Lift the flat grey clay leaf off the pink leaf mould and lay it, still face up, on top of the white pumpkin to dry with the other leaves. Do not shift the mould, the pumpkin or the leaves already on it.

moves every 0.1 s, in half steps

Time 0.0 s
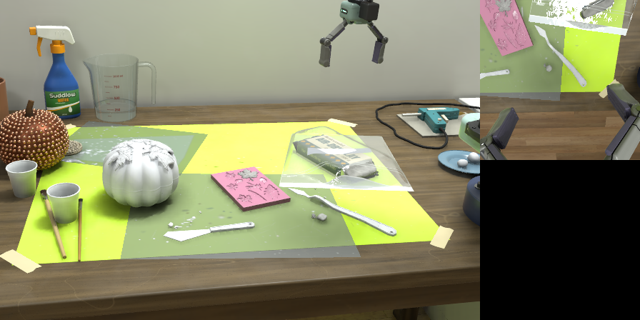C524 R548563490498600501592502539092e612487486

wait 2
R498502501500504500500
R496506501500510500500
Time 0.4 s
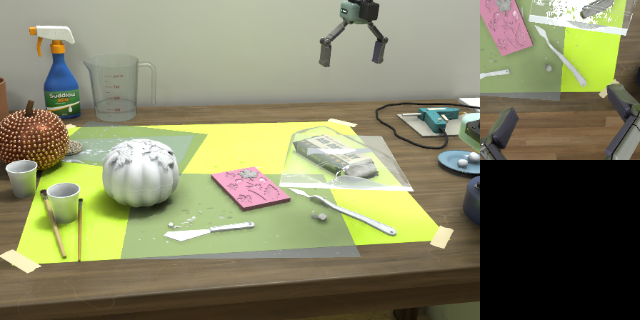C524 R548563490498600501592502539092e612487486

R492510503499516503500
R488514503499524503500
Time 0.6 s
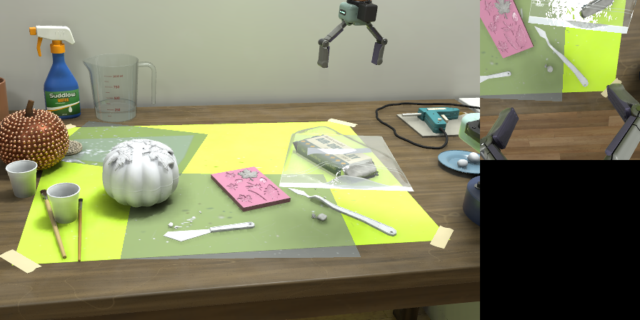C524 R548564490497600501594502535092e611487486

R486520504499532503500
R482524505498540504500
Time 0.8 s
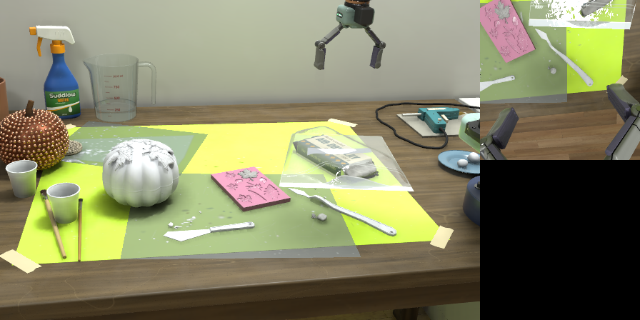C524 R547565491497600501596503527092e610487486

R478528507498548504500
R474534508496556505500
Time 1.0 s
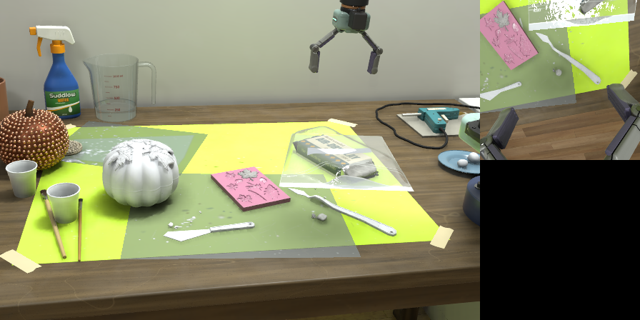C524 R545568491496600501599504514092e608488486

R472538509494564506500
R471542510494570506500e466512518
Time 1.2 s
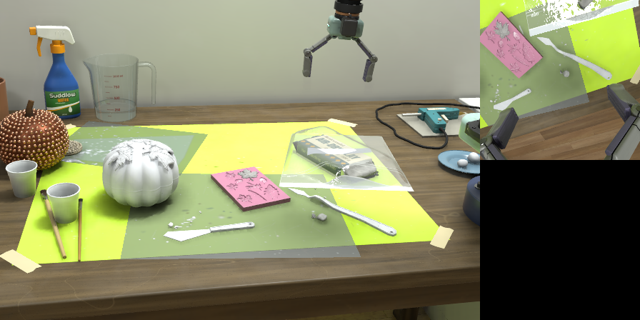C524 R543571492494600500600506496092e605489487

R471546510493576507500e465514523
R469548511490582507500
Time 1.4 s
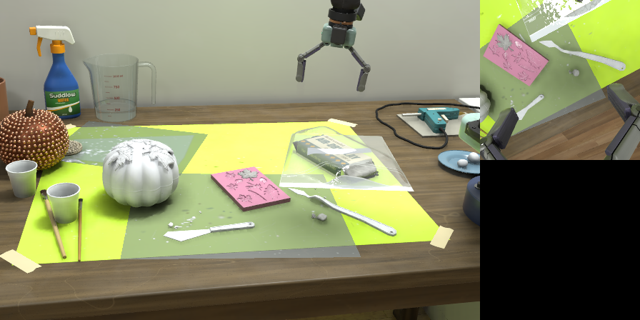C524 R540574493493600500597507475092e602490489

R469552511488588508500
R467554512484592508500
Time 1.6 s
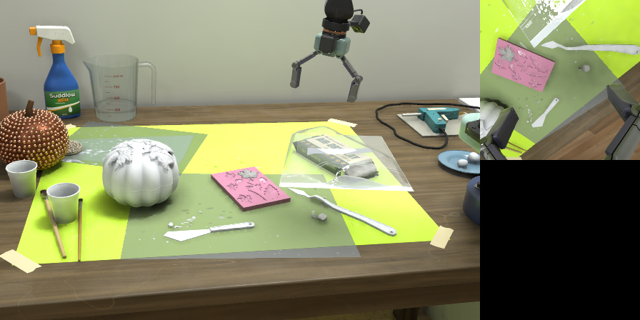C524 R538579494490600499587508452092e599491491

R467558512482598509500
R467558512478602507500e461526538
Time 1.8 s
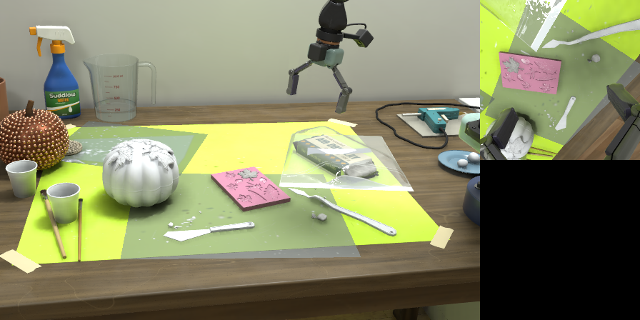C524 R535583495487599497570507429092e596493493

R467560512476608507500e461530543
R467558512473610506500e464532548
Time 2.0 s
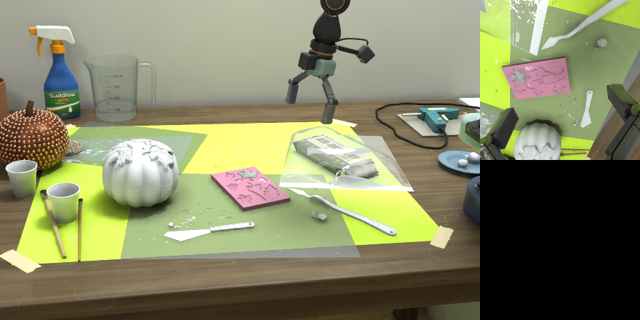C524 R532588496484599495546503411092e592496496

R469558511470614505500e467534548
R470556513467616505500e470536549
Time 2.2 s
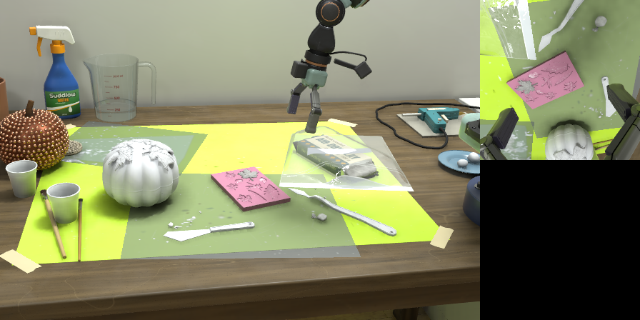C524 R529593497480598493514495401092e589499500

R470554513463616505500e474538551
R470552513460616505500e476538554
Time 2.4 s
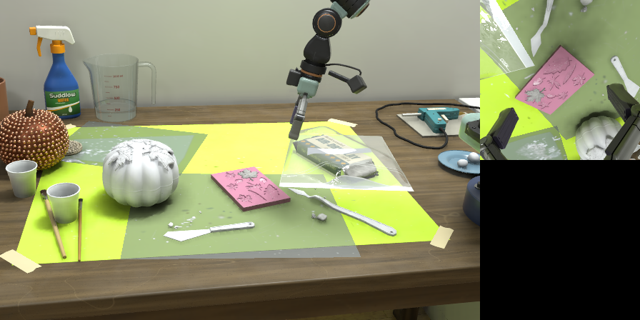C524 R527598498476597490481485403092e587502504

R471548510457618504500e482540555
R472544512455618504500e484542556
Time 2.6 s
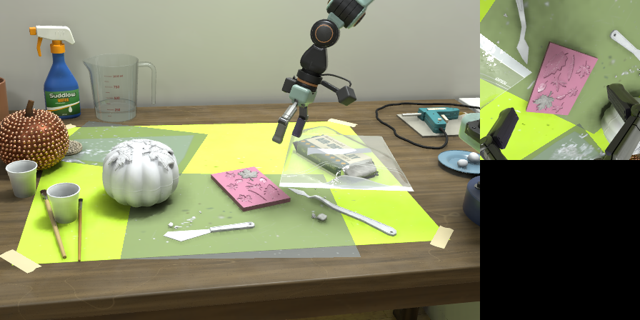C524 R524602499471595488450474417092e585505509

R472540512452616503500e490542557
R471536514447614504500
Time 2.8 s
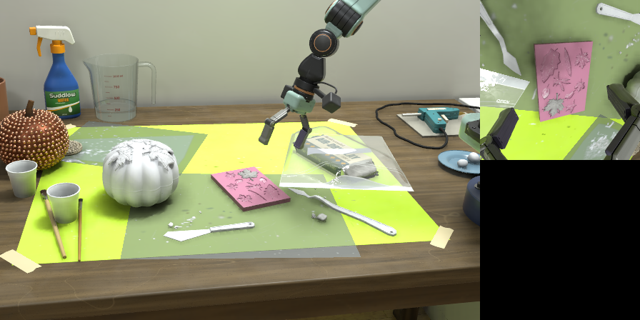C524 R522605500467593486431466436092e584509514

R473530513447610504500
R473526518445608503500
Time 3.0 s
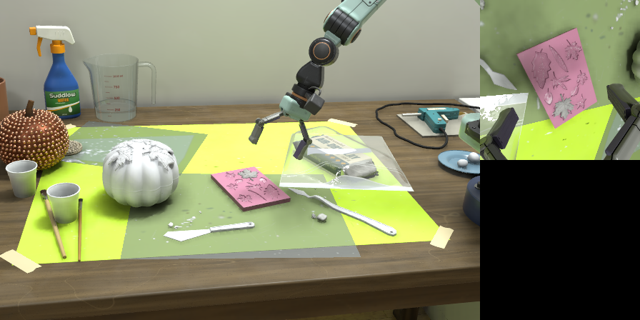C524 R519609501459590484413457476092e583512518

R475522517445604503500e504542553
R476518518445600503500e507542553
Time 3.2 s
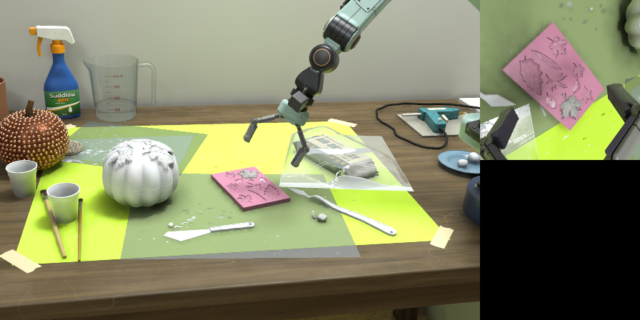C524 R517611502454587483411455510092e583516523

R477514520445594503500
R480510520446586502500
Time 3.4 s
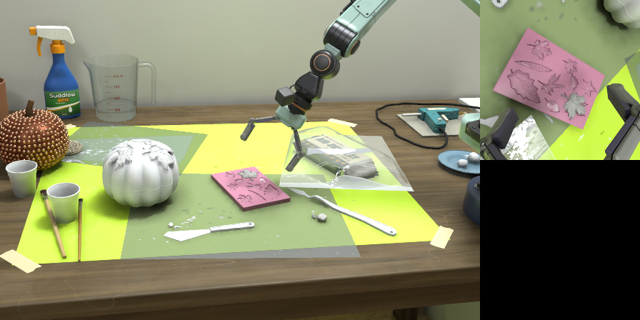C524 R516612503449585483416457534092e584519527

R480508520447580504500
R483506521452574503500
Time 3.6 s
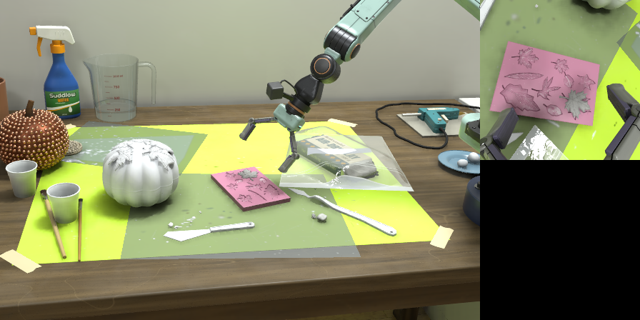C524 R514613506443581483432466565092e585522530

R483502521455568504500
R486500522457560504500
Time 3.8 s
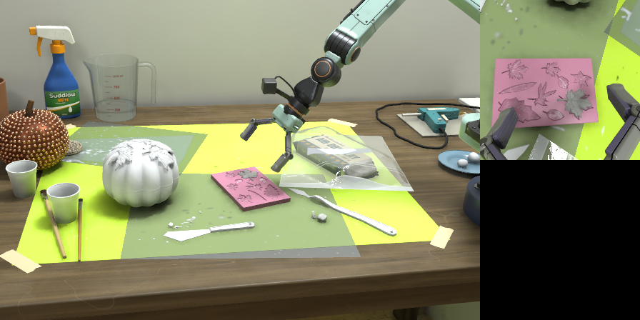C524 R512613507439578485448475582092e585525533

R489500519462552504500
R489500517467544505500
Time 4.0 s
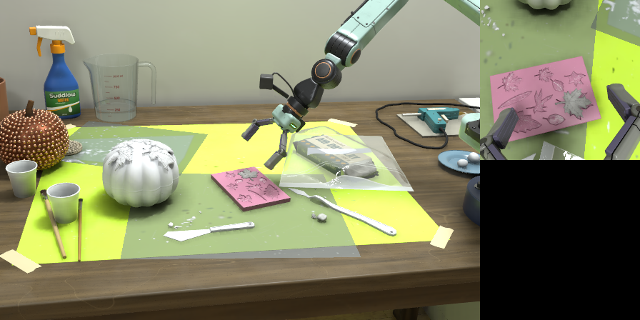C524 R511613509436575486462485591092e587527535

R492500513473536503500
R493500512478530503500
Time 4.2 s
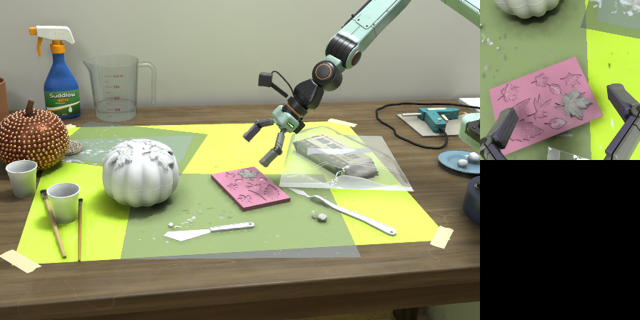C524 R510613510433573487473493596092e587528537

R496500508484522501500
hold
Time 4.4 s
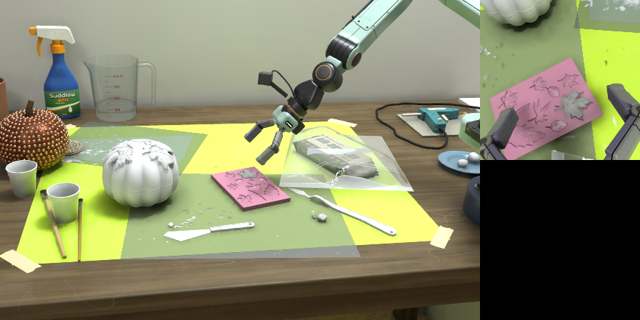C524 R510613511432572488481499598092e588529537

R499500503496506501500
hold
